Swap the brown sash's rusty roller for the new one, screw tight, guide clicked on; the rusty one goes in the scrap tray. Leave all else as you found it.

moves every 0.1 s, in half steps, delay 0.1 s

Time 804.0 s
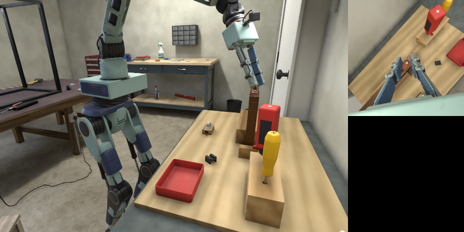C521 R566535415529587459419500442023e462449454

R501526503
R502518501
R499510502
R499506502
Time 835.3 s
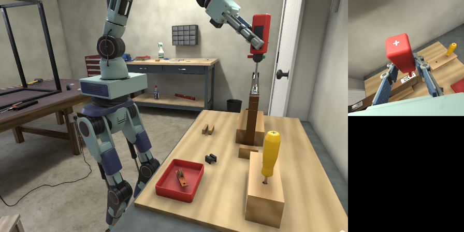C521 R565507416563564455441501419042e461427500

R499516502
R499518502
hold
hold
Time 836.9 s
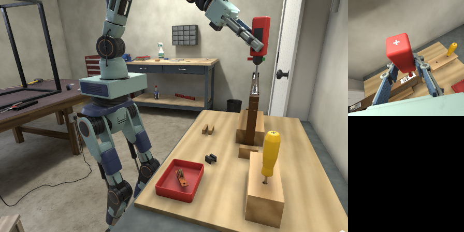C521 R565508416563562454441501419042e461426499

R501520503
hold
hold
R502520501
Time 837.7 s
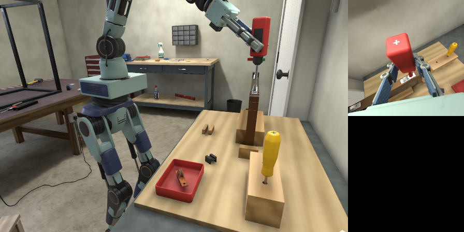C521 R565508416563563454441501419042e461427499

R501520503
hold
hold
R501520503
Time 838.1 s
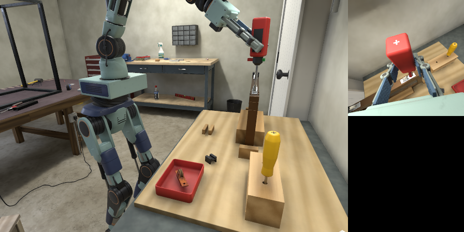C521 R565509416564562454441501419042e460426499

R500522500
hold
hold
hold
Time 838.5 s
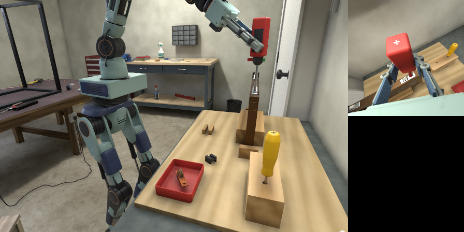C521 R565509416564562455442500418042e460426498

R499522502
hold
R499512502
R499502502
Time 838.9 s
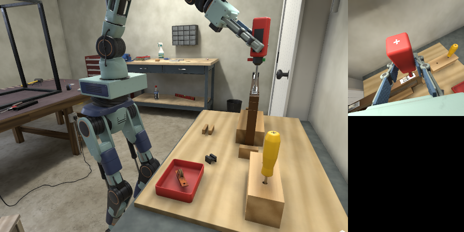C521 R565509416564562455443500418042e460426498

R499502502505500503500
R497500501504496502500
R499498502
R499494502
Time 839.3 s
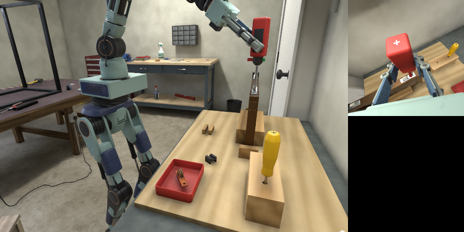C521 R565508416564563457444501417042e459426498

R499478502
R498458499
R497446479499498497500
R494458455500496500500
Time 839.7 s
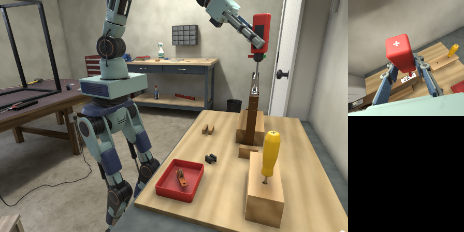C521 R565503416564564458445501417042e459426499

R490480422500494500500
R488502404500492500500
R485534400
R487560410499498497500
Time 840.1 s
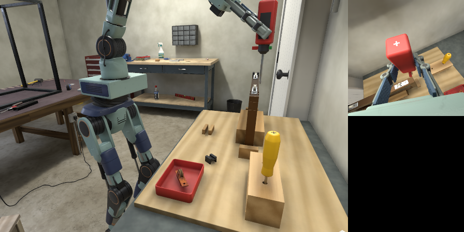C521 R564500402566565461448501414042e461428491

R487576423
R484582426498500499500
R487584430
R488588432
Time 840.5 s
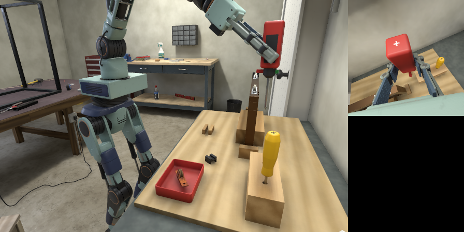C521 R561517381567564462450501414042e466439471

R490586442
R492578456
R494564475
R499544493
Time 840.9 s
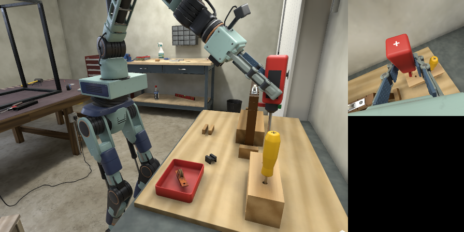C521 R559535370567564462449501414042e467448458

R499520502
hold
hold
R497512501502500501500
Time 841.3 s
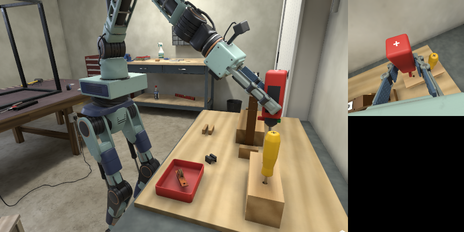C521 R559539369567563461449501414042e467449457

R495526502504500502500
R497532501
R497530501
R497538501
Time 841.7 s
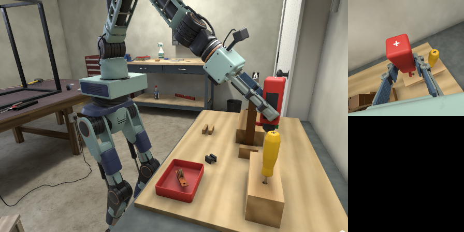C521 R559544369567565463449502414042e468451455

R499546502e490524469
R501554503e489528466
R498550504e490528469
R500540504503498499500e491524476
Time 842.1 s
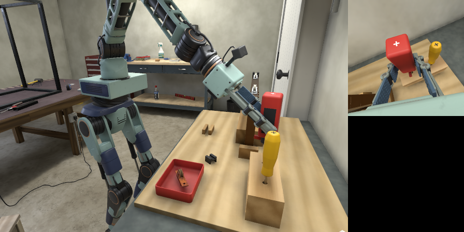C521 R559555369566564462449501414042e465457448

R498526504e494516484
R500512504e499506493
Re501500498
hold
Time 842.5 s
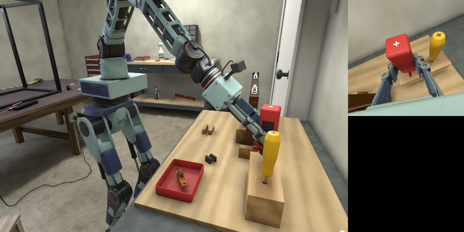C521 R559560369567564462450502414042e465460445

hold
R500502504502500501516
hold
hold
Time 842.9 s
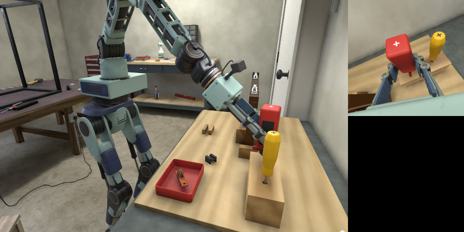C521 R559560369566565463450502414047e465459446

hold
hold
hold
hold
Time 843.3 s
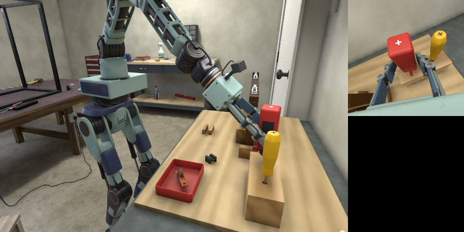C521 R559560370566565463450502414058e465459446

R485500508
R466500520
R444500535
R431504547502502501497
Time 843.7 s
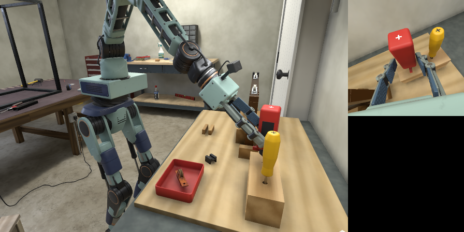C521 R554560372566565463449502414058e461455447

R437516550506510505500
R451526548510518511500
R463534546513522515500
R470536545513526515500
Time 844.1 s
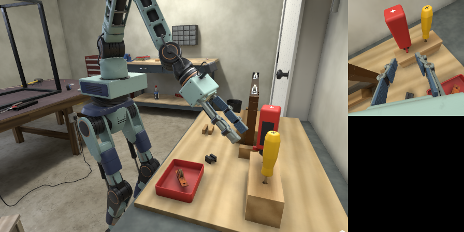C521 R541564382559570460441503419055e464447456

R472538544514528518500
R474538545514528518500
R471538542514528518500
R474540541512528517500
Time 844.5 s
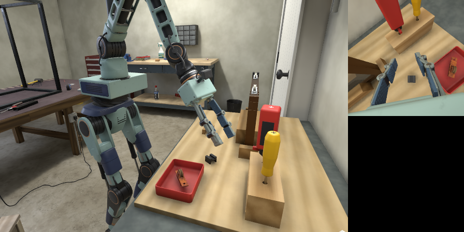C521 R535572392542580457426503433055e473446465

R479540534511524514500
R485538528510518511500
R489534515506510507500
R496530509
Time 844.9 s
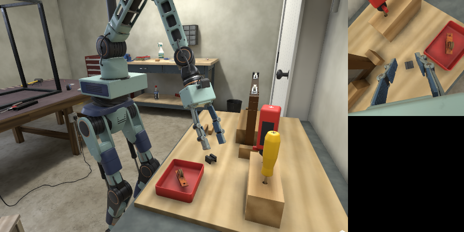C521 R530580399527587458416500446055e480449469

R498516504
hold
hold
hold
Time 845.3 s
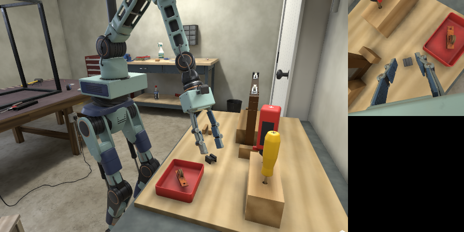C521 R530583399527587458416500446055e482450470

R500516500500500500490
R497532501500502500500
R497536501
R500530500
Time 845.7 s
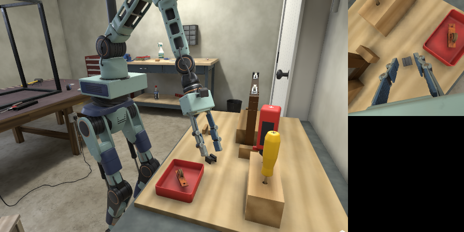C521 R529588400526587458415500447045e485454470

R500516500
hold
hold
R500500500500500500475
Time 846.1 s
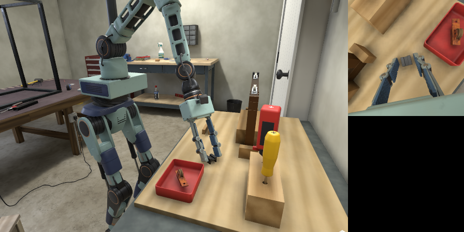C521 R529591400526587458415500447045e487456470

hold
hold
hold
hold
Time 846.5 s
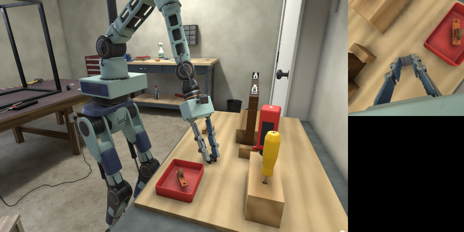C521 R529591400526587458415500447028e487456470

hold
hold
hold
R500480500
